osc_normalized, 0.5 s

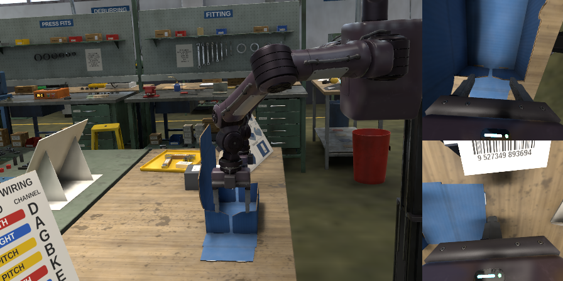R 471 -305 17, -1 0 -100, 5 -100 0, 0. L 471 137 87, 0 0 -100, -100 -1 0, 79. Base. Camera 349 1326 575, 14 -96 -23, -99 -14 -5

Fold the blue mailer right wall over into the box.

[-0.003, 0.068, -0.034, -0.007, -0.006, -0.026, 0.99, 0.000, 0.000, 0.000, 0.000, 0.000, 0.000, -0.46, 0.000, 0.000, 0.000]
